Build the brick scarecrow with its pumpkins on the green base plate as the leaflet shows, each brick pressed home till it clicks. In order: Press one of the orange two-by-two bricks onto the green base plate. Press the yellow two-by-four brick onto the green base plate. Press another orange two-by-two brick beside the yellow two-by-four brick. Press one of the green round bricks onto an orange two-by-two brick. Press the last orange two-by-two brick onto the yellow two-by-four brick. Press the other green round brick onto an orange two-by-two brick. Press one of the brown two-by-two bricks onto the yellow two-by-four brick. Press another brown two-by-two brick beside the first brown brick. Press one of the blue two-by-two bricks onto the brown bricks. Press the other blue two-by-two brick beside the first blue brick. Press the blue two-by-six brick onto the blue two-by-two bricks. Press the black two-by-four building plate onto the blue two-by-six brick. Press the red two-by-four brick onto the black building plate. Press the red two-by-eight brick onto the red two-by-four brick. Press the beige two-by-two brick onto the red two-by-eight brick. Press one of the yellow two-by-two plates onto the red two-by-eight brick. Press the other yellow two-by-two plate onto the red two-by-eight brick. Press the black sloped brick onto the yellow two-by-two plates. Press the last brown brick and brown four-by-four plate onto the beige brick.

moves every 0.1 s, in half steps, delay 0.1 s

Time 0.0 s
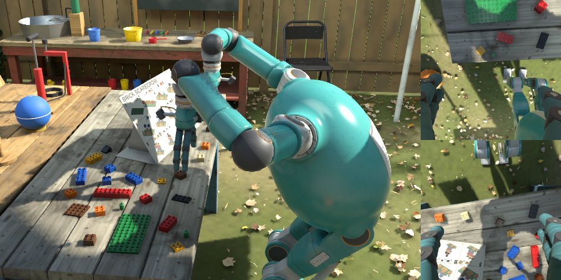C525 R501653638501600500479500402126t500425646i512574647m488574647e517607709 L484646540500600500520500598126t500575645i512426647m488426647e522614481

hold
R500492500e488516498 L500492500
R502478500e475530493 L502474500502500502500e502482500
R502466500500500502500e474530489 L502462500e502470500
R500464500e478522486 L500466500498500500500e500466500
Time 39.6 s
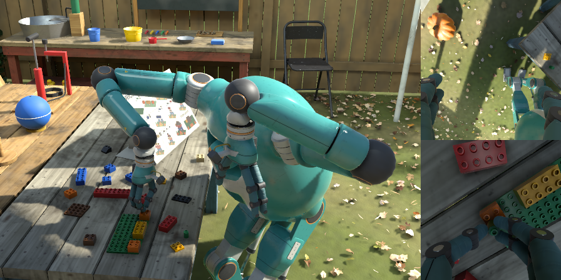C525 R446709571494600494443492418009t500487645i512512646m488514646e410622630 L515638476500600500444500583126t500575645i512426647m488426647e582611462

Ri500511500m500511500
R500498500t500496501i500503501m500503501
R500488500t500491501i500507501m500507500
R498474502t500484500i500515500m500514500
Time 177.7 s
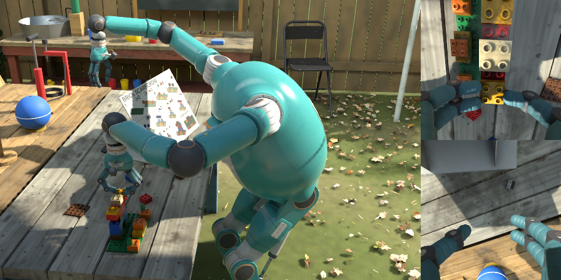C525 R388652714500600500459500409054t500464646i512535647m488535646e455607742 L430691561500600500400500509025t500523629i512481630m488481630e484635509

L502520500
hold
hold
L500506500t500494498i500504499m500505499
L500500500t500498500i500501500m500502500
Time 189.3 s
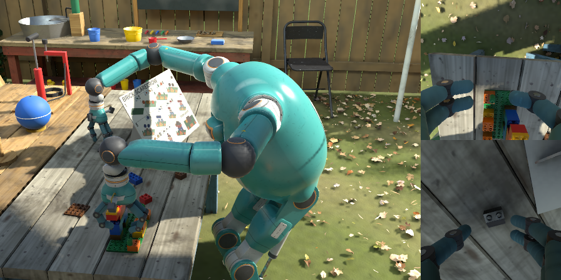C525 R386709691501600499579499439054t500464646i512535646m488535647e442627734 L440684505500600500400500509042t500531629i512471631m488471631e514625494

R508500500500476502500
R509500498500476500500e504492503
R506500499500482500500
R504500499500490500500
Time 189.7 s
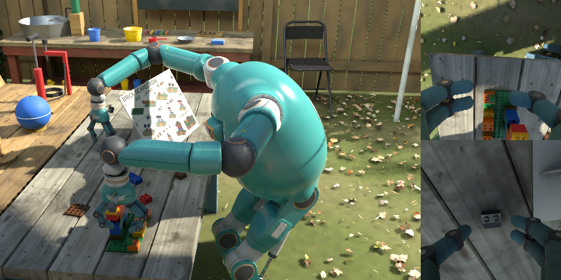C525 R388709691501600499588499453054t500464646i512535646m488535647e443627735 L440684505500600500400500509042t500531629i512471631m488471631e514625494

R502500500500496500500
R500498500500498500500
hold
hold
R500512498
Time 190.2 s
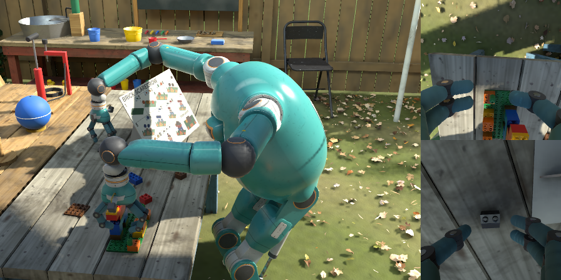C525 R388709691501600499590499456054t500464646i512535646m488535647e443626735 L440684505500600500400500509042t500531629i512471631m488471631e514625494

R500524498
R500532500
R500534500502502500500
R500528500
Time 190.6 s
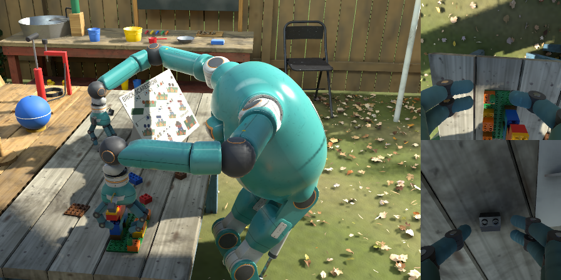C525 R388713691501600499590499456054t500464646i512535646m488535647e442628734 L440684505500600500400500509042t500531629i512471631m488471631e514625494

R498518500500500500500
R500510500
R500506500
hold
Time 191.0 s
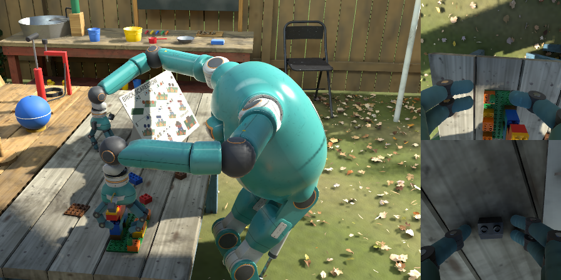C525 R388717691501600500590499456054t500464646i512535646m488535647e442630733 L440684505500600500400500509042t500531629i512471631m488471631e514625494

hold
Rt500504500i500496500m500496500
Rt500512500i500488500m500488500
hold
Rt500512500i500488500m500488500
Rt500506498i500497499m500496499
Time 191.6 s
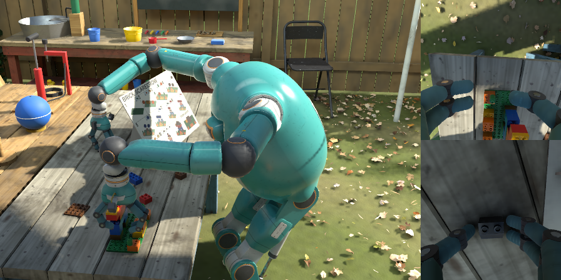C525 R388717691500600500590500456038t500472646i512527646m488527647e442631733 L440684505500600500400500509042t500531629i512471631m488471631e514625494

Rt500517495i500489497m500488497
Rt500525489i500482493m500481493
Rt500526489i500479493m500479493
Rm500479492
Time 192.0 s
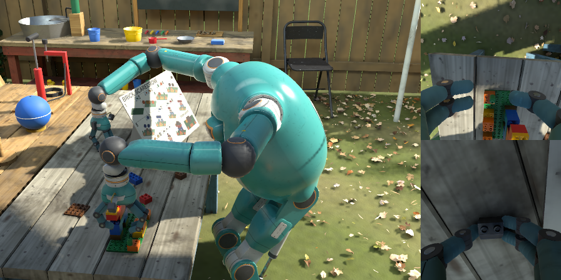C525 R388717690500600500590499456026t500479644i512521646m488521646e442631733 L440684505500600500400500509042t500531629i512471631m488471631e514625494

hold
hold
R502488500
R500472498
R495450485500502500500
